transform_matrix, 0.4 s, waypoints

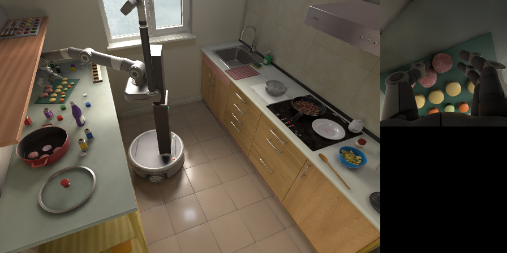R 902 -144 58, 29 -13 -95, -41 -91 0, 65, tips 0 -45 176, 30 44 178, 0 43 178, -30 124 157. Base. Camera -294 1589 1122, -3 -73 -68, -100 4 0
matrix: 0.868 -0.406 0.285 0.902 -0.385 -0.914 -0.128 -0.144 0.313 0.001 -0.950 0.058; gripper: 0.065; thumb: 0.000 -0.045 0.176; index: 0.030 0.044 0.178; middle: 0.000 0.043 0.178; ring: -0.030 0.124 0.157
base: 0.000 0.000 0.000

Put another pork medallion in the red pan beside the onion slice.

matrix: 0.868 -0.406 0.286 0.904 -0.385 -0.914 -0.128 -0.144 0.313 0.001 -0.950 0.033
